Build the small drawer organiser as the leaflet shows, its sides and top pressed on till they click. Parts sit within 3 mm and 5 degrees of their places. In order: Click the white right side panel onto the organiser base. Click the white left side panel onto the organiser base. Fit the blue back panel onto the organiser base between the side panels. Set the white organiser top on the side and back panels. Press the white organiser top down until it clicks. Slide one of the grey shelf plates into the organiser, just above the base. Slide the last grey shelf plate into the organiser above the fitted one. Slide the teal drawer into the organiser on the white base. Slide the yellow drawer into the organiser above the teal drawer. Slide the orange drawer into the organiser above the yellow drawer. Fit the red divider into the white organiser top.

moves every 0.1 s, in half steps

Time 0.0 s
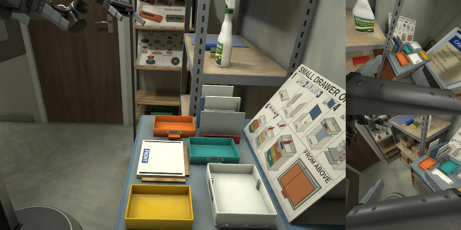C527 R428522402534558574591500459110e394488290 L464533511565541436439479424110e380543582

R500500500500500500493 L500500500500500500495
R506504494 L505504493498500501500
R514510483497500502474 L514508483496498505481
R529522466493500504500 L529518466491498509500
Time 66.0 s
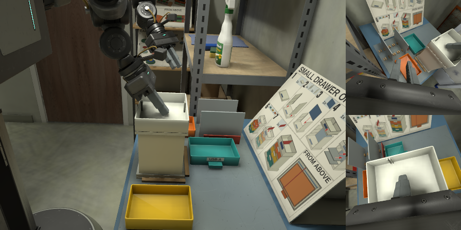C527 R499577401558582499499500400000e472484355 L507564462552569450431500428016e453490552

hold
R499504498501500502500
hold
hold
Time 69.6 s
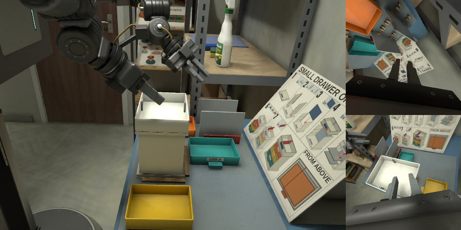C527 R494560387563569535549500413029e450489303 L531569452574563476562449559019e469508530

L516508487467460511500e513516465
L517512481467460511500e516520459
L518512474466460509500
L517518468468458509500
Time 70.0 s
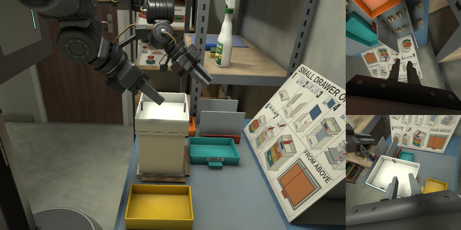C527 R494560387563569535549500413029e450489303 L535572448575564483544470585019e472512522

L518518463471456505500
L520522457472456504500
L518522458474460503500
L517522461476462502500
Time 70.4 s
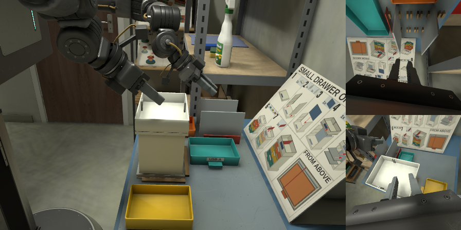C527 R494560387563569535549500413029e450489303 L539577439577564494517490598019e475519506

L512516468480470502500e503518439
L510514476485478502500
L512520484491484500500
L516532491496490500500
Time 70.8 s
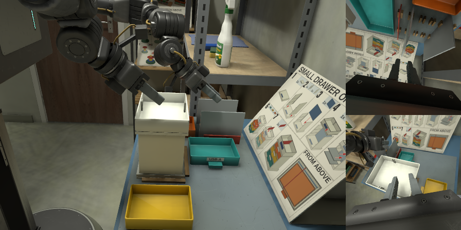C527 R494560387563569535549500413029e450489303 L541581434577564500501499600019e475523496

R500500500 L519532497
L517530497
L509518500
hold
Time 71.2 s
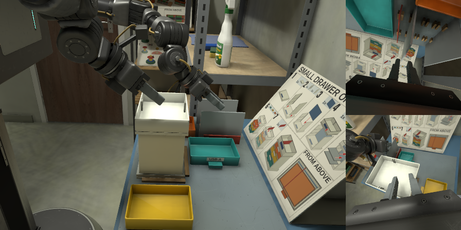C527 R494560387563569535549500413029e450489303 L544586434577564500500499600019e474526494

hold
hold
hold
L507512501
L513524499
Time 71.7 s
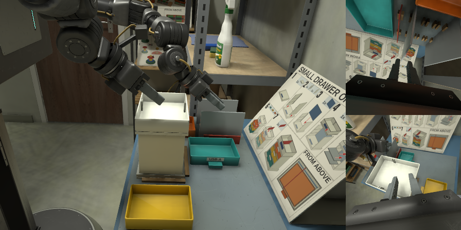C527 R494560387563569535549500413029e450489303 L545587434577564500500500600019e474527494

L518536499
L521538500
L516530500
L507516501
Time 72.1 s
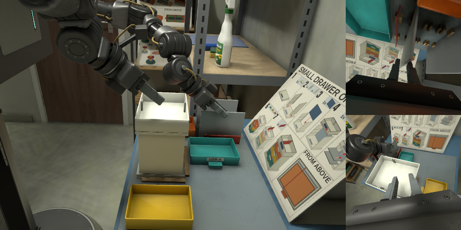C527 R494560387563569535549500413029e450489303 L548594434576564500500499600019e474530492

hold
L500502500
Le502494499
L500500500497500499481
